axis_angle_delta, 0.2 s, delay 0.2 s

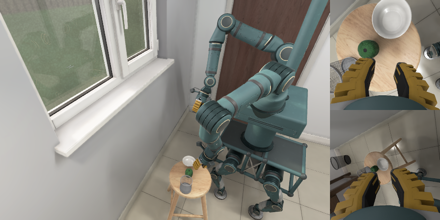R 414 131 669, 13 51 -85, 2 -86 -51, 22. L 260 361 472, 31 8 -95, -54 -81 -24, 34. Camera 62 1020 1336, 45 -68 -58, -83 -55 0

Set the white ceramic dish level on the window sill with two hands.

right position: -3.9 5.4 -7.6; rotation: -0.57 -0.65 -0.50 7.3; gripper: 2.0
left position: 3.8 0.2 1.2; rotation: -0.79 0.27 0.55 15.9; gripper: 2.6
